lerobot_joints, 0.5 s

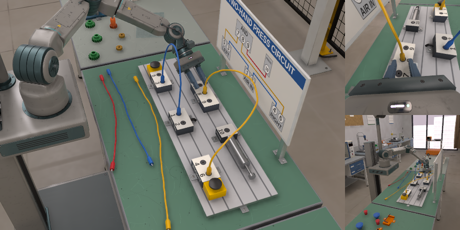R joints -60 86 -65 90 24 40 84, 633 24 874, 23 -76 -61, -95 -30 1, 33. Torso joints 589. Camera 133 -1070 1928, 23 66 -72, 94 -33 0
{"j1.pos": -59.6, "j2.pos": 85.6, "j3.pos": -65.2, "j4.pos": 89.7, "j5.pos": 24.2, "j6.pos": 40.3, "j7.pos": 84.3, "grip.pos": 30, "t1.pos": 588.7}

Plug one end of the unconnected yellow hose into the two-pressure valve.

{"j1.pos": -59.5, "j2.pos": 71.8, "j3.pos": -59.8, "j4.pos": 89.1, "j5.pos": 28.7, "j6.pos": 50.3, "j7.pos": 82.1, "grip.pos": 23, "t1.pos": 588.6}
